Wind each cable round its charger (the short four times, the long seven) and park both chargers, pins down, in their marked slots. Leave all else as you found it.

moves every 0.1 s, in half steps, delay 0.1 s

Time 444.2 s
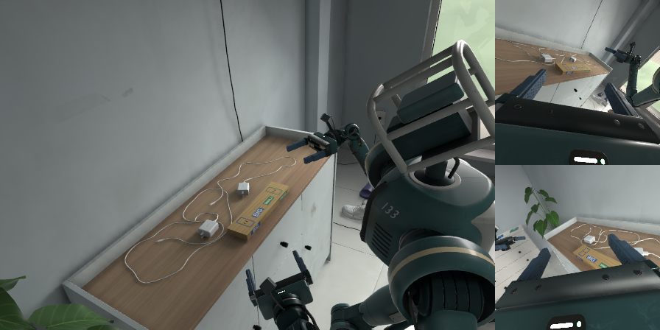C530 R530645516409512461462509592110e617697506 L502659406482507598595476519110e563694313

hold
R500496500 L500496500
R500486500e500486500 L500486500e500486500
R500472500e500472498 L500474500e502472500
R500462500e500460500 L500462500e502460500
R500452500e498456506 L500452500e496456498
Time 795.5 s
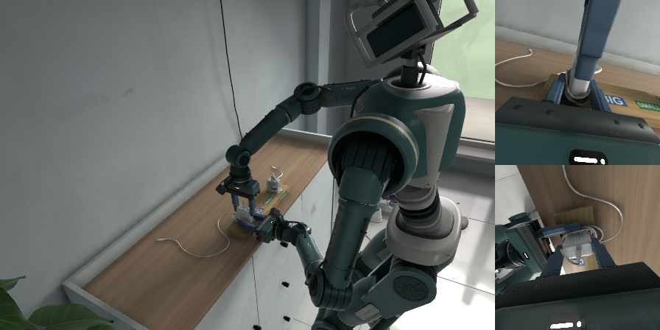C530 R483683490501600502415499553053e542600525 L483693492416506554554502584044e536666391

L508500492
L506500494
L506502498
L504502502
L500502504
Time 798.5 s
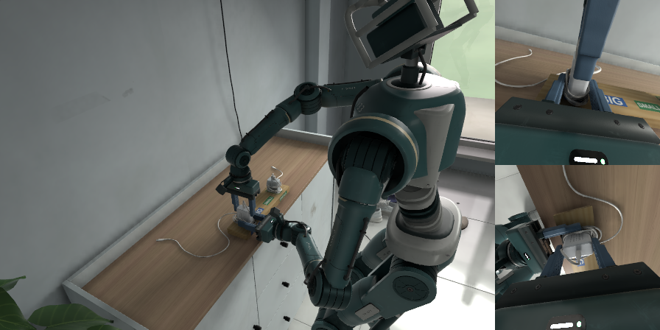C530 R483683490501600502415499553053e542600525 L483693492416506554554503584043e535666391

hold
hold
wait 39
R500502500 L500500500498500496508
R500500500 L500500500498500494500
R500500500 L498500500496500494500
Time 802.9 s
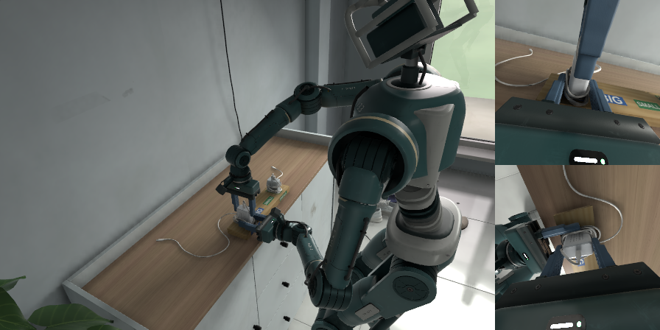C530 R483683490501600502415499553053e542600525 L483693492416507553554503584044e535666391

L494500502496500494500
L494500504498500494500
L494502504498500496500
hold
hold
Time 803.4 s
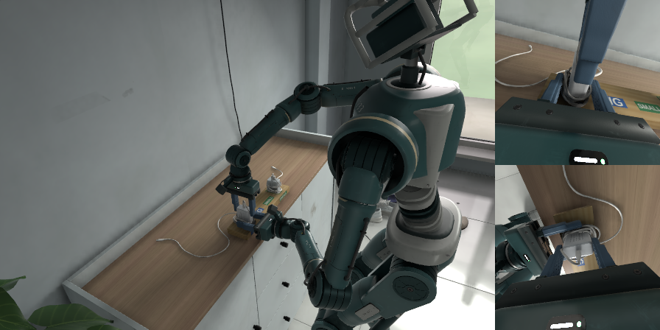C530 R483683490500600502415499553053e542599525 L482693492416513553554503584051e535666391

hold
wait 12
R500498500 L500500500500500500491
R500496500
hold
hold
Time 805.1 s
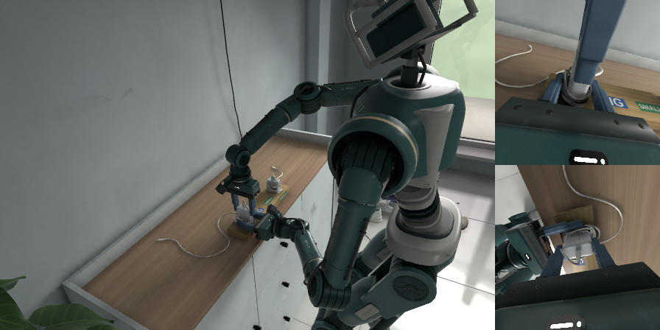C530 R483682490500600502415499553053e542599525 L482693492416513553554503584052e535666391

hold
hold
L500500498
L502500496500500500497
L504500498
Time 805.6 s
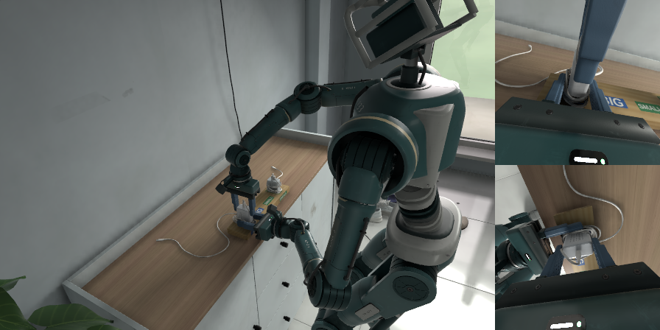C530 R483682490501600502415499553053e542599525 L482693492416513553554502584041e535666391

L504500500
L504502498
L504502494
L506500496
L508500498
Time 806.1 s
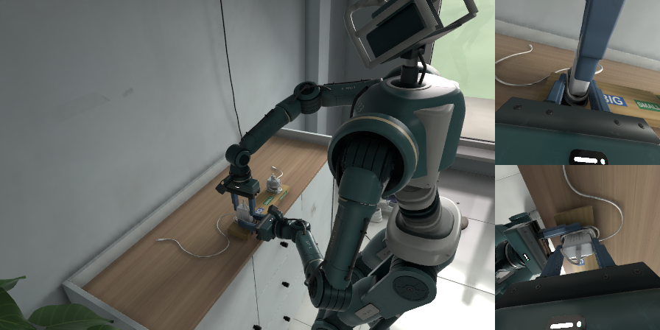C530 R483682490501600502415499553053e542599525 L483693492416513553554502584041e535666390

hold
L504500496
L504500496
hold
hold
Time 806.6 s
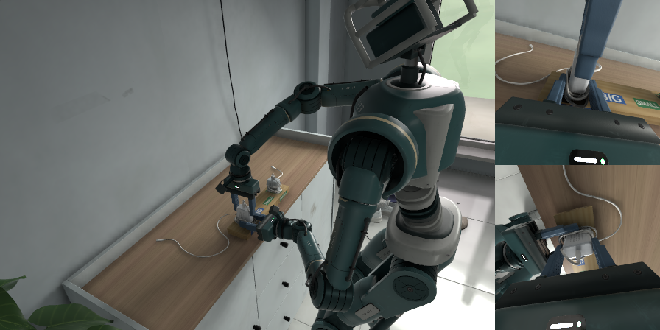C530 R483682490501600502415499553053e542599526 L484693491416513553554503584041e536666389

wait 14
R500502500
R500504500
R500506500
R500506500
hold
hold
R500506500
hold
hold
hold
R500504500
hold
hold
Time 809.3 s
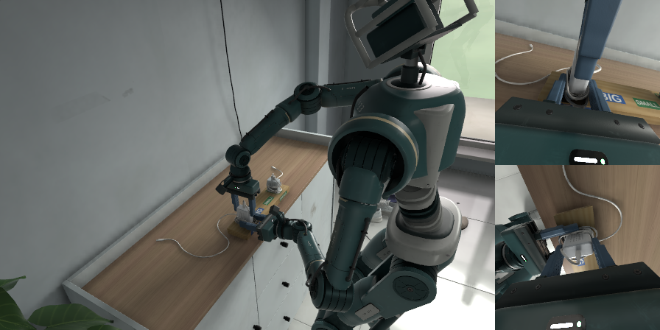C530 R483683490501600502415499553053e542600525 L484693491416513553554503584041e536666389

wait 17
L502500496500500500504
L500500496
L500500500
L500500506
L498500502
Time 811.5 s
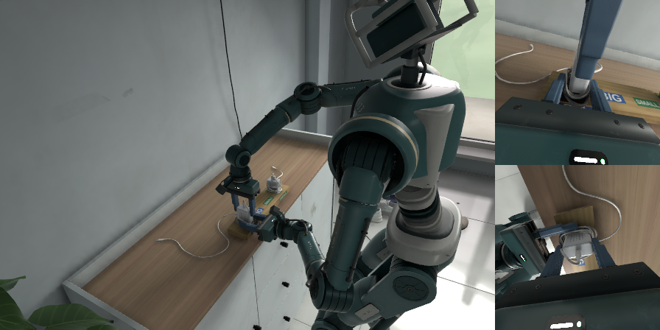C530 R483683490501600502415499553053e542600525 L484693491416513553554503584045e536666389

L496500498
R500506500 L500500500
L504500504
L502500502
L498502498500500500504
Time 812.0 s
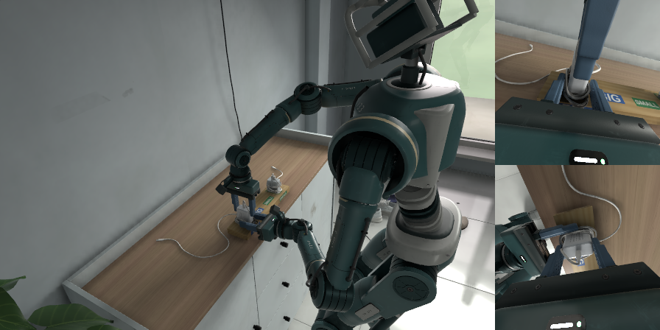C530 R483683490501600502415499553053e542600525 L484693491416513553554503584045e536666390

L498500494
R500504500 L498500494
L500500502
L502500508
L500500502
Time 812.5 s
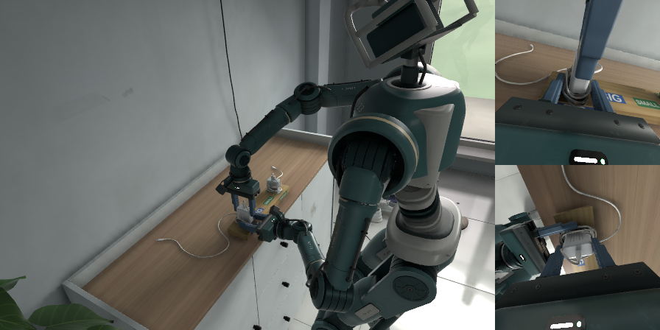C530 R483683490501600502415499553053e542600525 L484693491416513553554502584049e536666389

L494500494
L498502498
R500506500 L506502506
L504500504
L498500498500500500505
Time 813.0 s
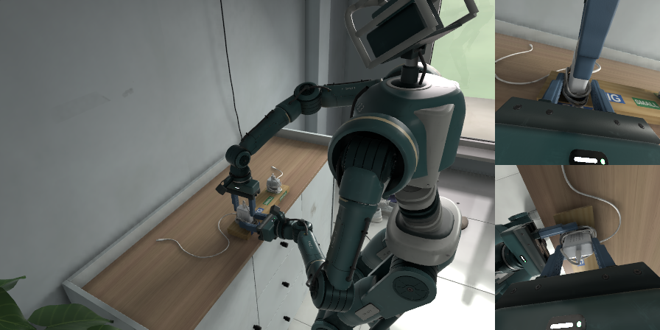C530 R483683490501600502415499553053e542600525 L484693492416513553554503584049e536666390

L496500492
R500504500 L496500492
L500500502
L505500512
L500500504
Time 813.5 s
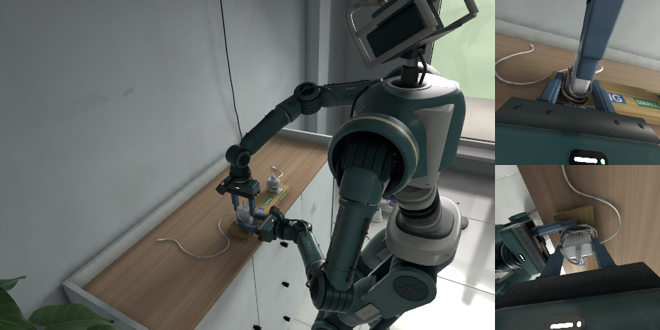C530 R483683490501600502415499553053e542600525 L484693491416513553554502584054e536666389

L494500492
L498502498
L506502508
hold
L498500498
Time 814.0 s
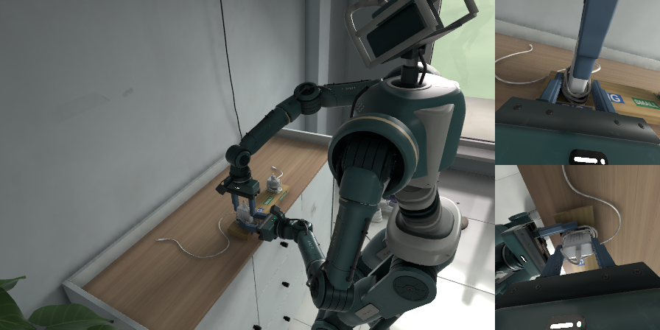C530 R483683490501600502415499553053e542600525 L484693492416513553554502584054e536666390

hold
hold
hold
L498502498
hold
L500500500
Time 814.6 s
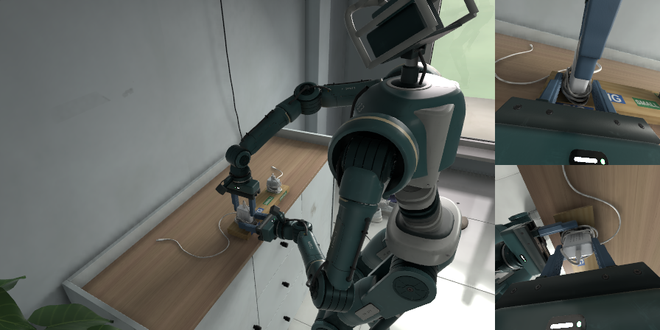C530 R483683490501600502415499553053e542600525 L484693491416513553554502584054e536666390

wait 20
R500500500
R500494500
R500492500
R500490500
R500492500
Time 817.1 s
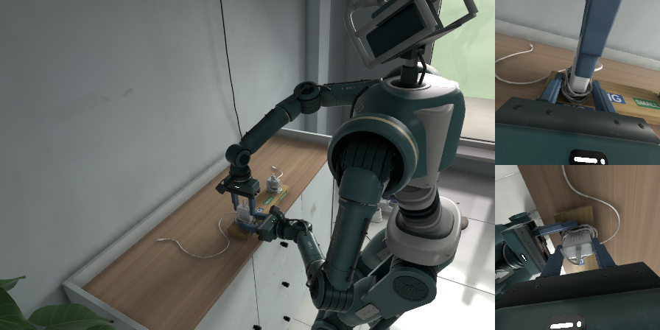C530 R483682490500600502415499553053e542599526 L484693491416513553554502584054e536666389

hold
hold
hold
hold
hold
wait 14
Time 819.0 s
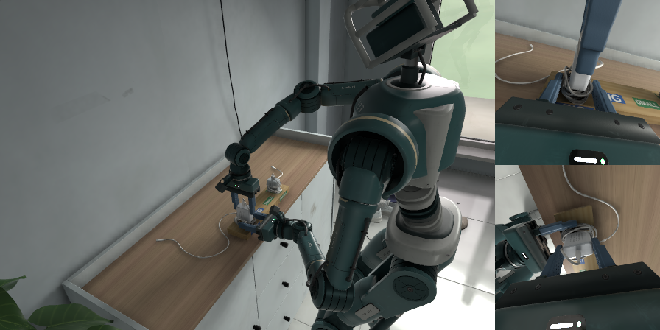C530 R483681490501600502415499553053e542599526 L484693491416513553554502584054e536666389

hold
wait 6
R500494500
R500490500
R496492502
R494496504
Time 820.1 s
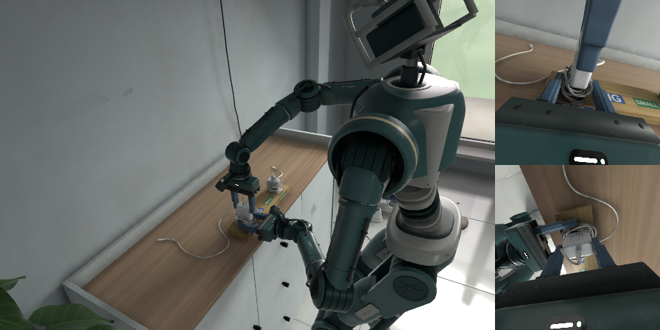C530 R483680490501600502415499553053e542598526 L484693491416513553554502584054e536666389

R492498504
R492500504
R496500502
hold
hold
hold
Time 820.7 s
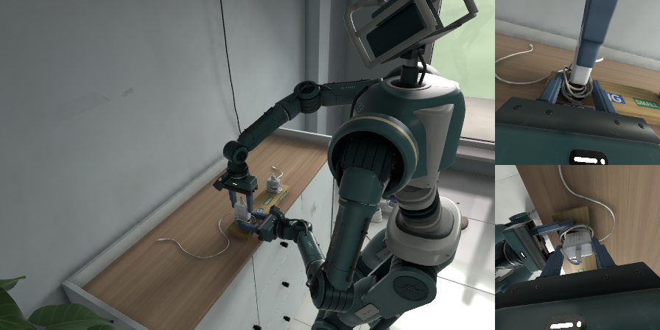C530 R482679491501600502415499553053e542599525 L484693491416513553554502584054e536666389

R500500500
R500502500
R500504500
R500504500
R500504500
R500504500
R500500500
hold
